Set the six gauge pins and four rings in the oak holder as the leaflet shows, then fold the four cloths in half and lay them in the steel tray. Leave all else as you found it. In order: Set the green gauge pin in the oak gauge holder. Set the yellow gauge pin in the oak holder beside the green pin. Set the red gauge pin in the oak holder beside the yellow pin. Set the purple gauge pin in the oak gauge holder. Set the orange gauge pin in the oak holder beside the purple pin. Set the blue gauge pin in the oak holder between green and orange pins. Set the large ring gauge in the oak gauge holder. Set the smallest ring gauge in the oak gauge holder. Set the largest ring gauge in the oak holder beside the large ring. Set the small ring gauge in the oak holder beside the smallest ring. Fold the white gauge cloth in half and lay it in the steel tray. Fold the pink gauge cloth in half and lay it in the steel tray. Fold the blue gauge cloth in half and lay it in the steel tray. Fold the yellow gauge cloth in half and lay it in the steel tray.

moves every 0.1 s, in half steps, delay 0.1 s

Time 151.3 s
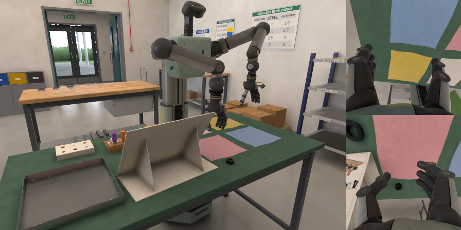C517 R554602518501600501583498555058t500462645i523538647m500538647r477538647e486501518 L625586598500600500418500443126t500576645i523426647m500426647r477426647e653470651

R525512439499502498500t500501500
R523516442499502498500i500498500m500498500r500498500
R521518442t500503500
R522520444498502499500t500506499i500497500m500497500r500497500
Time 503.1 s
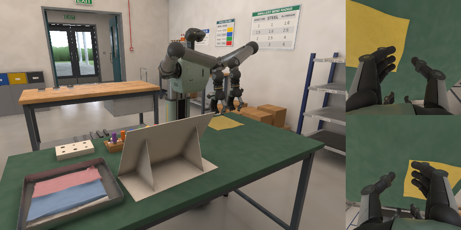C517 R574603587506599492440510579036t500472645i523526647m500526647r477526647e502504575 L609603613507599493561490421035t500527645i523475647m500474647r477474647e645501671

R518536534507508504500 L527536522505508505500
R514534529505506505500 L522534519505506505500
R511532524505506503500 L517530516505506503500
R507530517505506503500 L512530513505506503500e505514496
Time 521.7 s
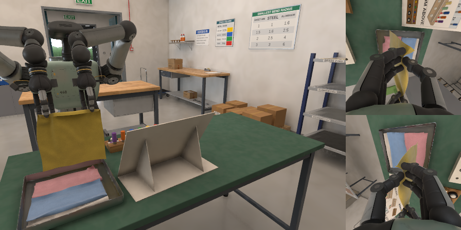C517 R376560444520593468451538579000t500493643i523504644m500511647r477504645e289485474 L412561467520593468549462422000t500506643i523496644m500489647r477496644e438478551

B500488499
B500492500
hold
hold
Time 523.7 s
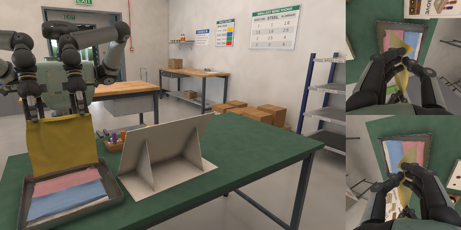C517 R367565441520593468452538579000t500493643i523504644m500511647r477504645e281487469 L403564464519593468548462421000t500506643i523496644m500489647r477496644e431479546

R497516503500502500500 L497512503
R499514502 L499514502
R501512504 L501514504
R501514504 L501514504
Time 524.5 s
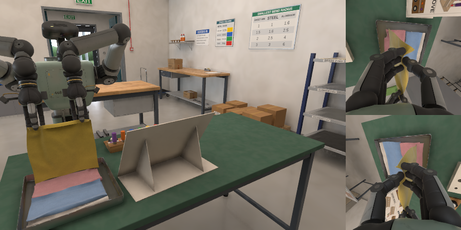C517 R367573441519593467453538580000t500493643i523504644m500511647r477504645e281490467 L403571463519593468547462420000t500506643i523496644m500489647r477496644e432482543

R505514495 L505516496
R506516492 L506516492498500499500
R507518490498500499500 L507516490
R509518487 L509518489
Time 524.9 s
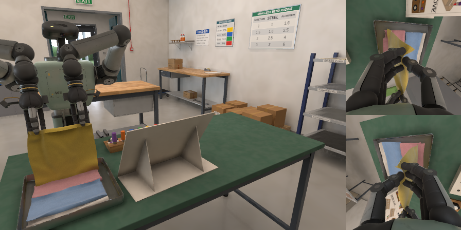C517 R368576440519593467453538580000t500493643i523504644m500511647r477504645e282492466 L404575462520592467547462421000t500506643i523496644m500489647r477496644e433484541

R510518485 L510520485
R514520482e519508493 L514520482
R515520479 L515520479
R516520477 L514520477498500499500
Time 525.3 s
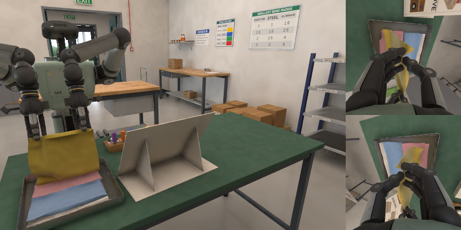C517 R370581435520592467453539579000t500493643i523504644m500511647r477504645e285494464 L406580457520592467547462421000t500506643i523496644m500489647r477496644e433487538

R514520477498500499500 L514520477
R514522477 L516522477e493516483
R514520477 L516522477
R515520479 L515520479
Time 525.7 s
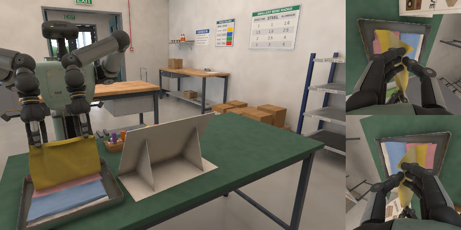C517 R374586429520592466453539579000t500493643i523504644m500511647r477504645e289497462 L410585451520592466547461421000t500506643i523496644m500489647r477496644e432491535

R515520479 L513520480498500499500
R515524479498500499500 L513522480
R514524477 L514526477
R514526477 L516526477
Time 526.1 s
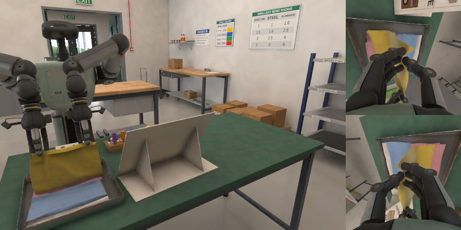C517 R377592424520592465453540579000t500493643i523504644m500511647r477504645e293501460 L413590446521592466547460421000t500506643i523496644m500489647r477496644e431495531

R514526477 L516526477
R515524479 L515524479
R514520482 L512522482
R510518485 L510518485498500499500
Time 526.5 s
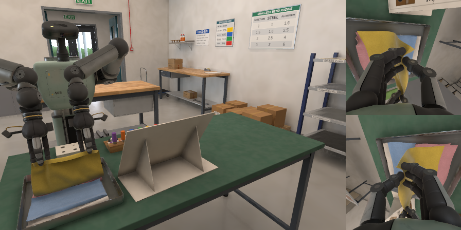C517 R380598418520592465453540579000t500493643i523504644m500511647r477504645e297505458 L416596441521592466547460421000t500506643i523496644m500489647r477496644e431500528

R507512490 L507512490
R505508495 L505508495
hold
hold
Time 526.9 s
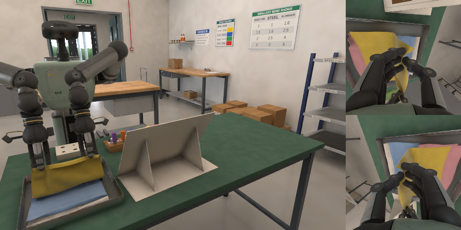C517 R382601416520591465453540579000t500493643i523504644m500511647r477504645e299508458 L418599438521591465547459422000t500506643i523496644m500489647r477496644e430503526

hold
hold
hold
R503498503
hold
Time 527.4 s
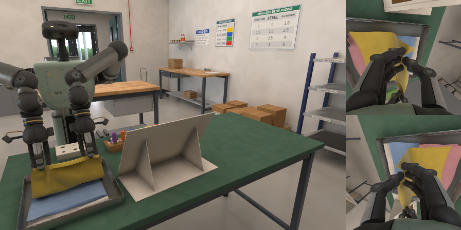C517 R382600416521591465453541579000t500493643i523504644m500511647r477504645e299508458 L418599438521591465547459422000t500506643i523496644m500489647r477496644e431503526

hold
hold
R497498505 L499500504
R498500507 L498502507
R496504509 L494506510501500502500
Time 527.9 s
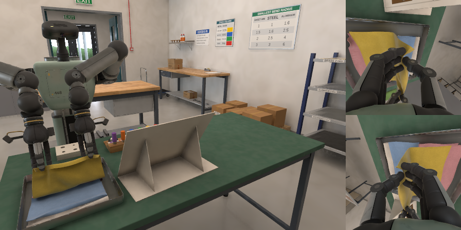C517 R382601416520591465453541579000t500493643i523504644m500511647r477504645e300508458 L418599438521591465547459422000t500506643i523496644m500489647r477496644e431503526

R495506512e502502499 L493508512
R493508512502500499500e502500499 L494512516
R492510515502500501500 L493514519502500501500
R490514515 L491516519
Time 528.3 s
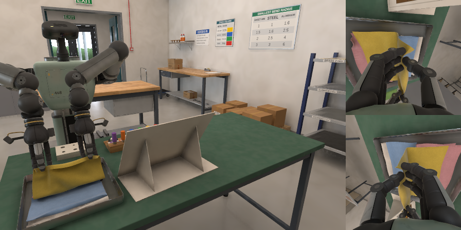C517 R381602418521592466453540579000t500493643i523504644m500511647r477504645e299508458 L417601440521592465547460421000t500506643i523496644m500489647r477496644e432504526

R490516517 L489518520
R490514517502500501500 L489518522502500501500
R490514515 L491518521
R492514515 L491518519
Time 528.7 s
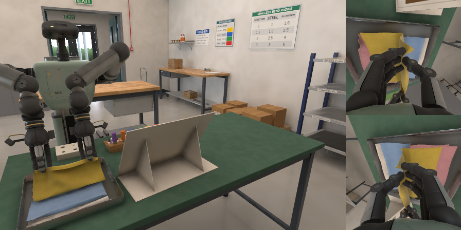C517 R379606421520592467453539579000t500493643i523504644m500511647r477504645e298509457 L414605444520592467547462421000t500506643i523496644m500489647r477496644e433505526

R492516515502500501500 L490516517
R492516515 L490516517502500501500
R492518515 L492518517e496508495
R492518515 L493522519
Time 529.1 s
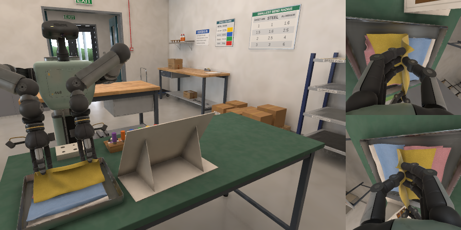C517 R377610424519593468453537580000t500493643i523504644m500511647r477504645e297510456 L412609448519593468548463420000t500506643i523496644m500489647r477496644e433506525

R492520515501500502500 L491522519
R492522515502500501500 L491524519502500501500
R492524517 L491524519
R492524515 L490524517
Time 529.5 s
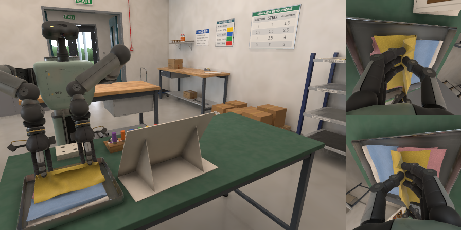C517 R375614427518593469452536580000t500493643i523504644m500511647r477504645e296513456 L410615451519593469548464420000t500506643i523496644m500489647r477496644e434508525

R491524513501500502500 L490522517501500502500
R491522513 L492522517
R493520512 L494520516
R495516512502500499500 L494516514502500499500
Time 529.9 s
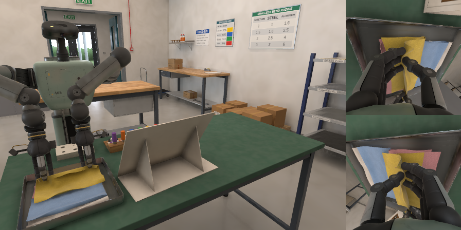C517 R373620429518594470452535580000t500493643i523504644m500511647r477504645e296515455 L408620454518594470548465420000t500506643i523496644m500489647r477496644e434511524

R496512509 L495512512
R496510507e498520494 L496510509
R497506505e494524493 L498506507
hold
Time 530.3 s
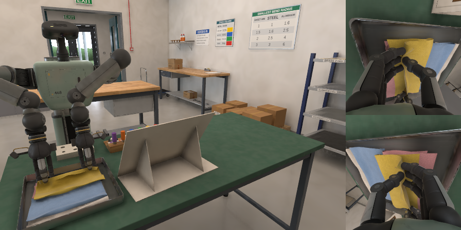C517 R372624431518594471452534581000t500493643i523504644m500511647r477504645e296518454 L407624457518594471548465419000t500506643i523496644m500489647r477496644e434513523

hold
hold
hold
R499498504 L499498504
R497498505t500504499i500501501m500494498r500501501 L499498504501500502500t500496499i500499501m500506498r500499501
